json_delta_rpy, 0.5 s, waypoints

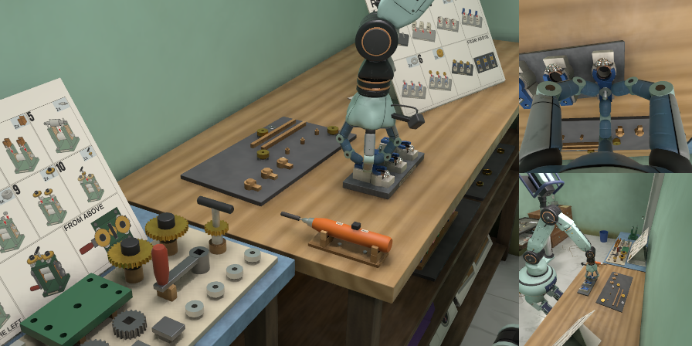R 391 114 44, 2 0 -100, 59 81 1, 20, tips 0 -18 132, 16 9 132, -16 9 133. Base. Camera -14 1125 584, 48 -75 -46, -85 -53 -2

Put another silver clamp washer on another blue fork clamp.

{"arm": {"position": {"x": 35.7, "y": -1.9, "z": 13.1}, "rotation": {"roll": 0.0, "pitch": 0.0, "yaw": -8.4}, "grip": 0.16, "thumb": {"thumb_x": 0.0, "thumb_y": -0.3, "thumb_z": 0.2}, "index": {"index_x": 1.1, "index_y": 1.1, "index_z": 0.0}, "middle": {"middle_x": -1.1, "middle_y": 1.1, "middle_z": 0.0}}, "base": {"forward": 0.0, "left": 0.1, "turn_left": 0.0}}
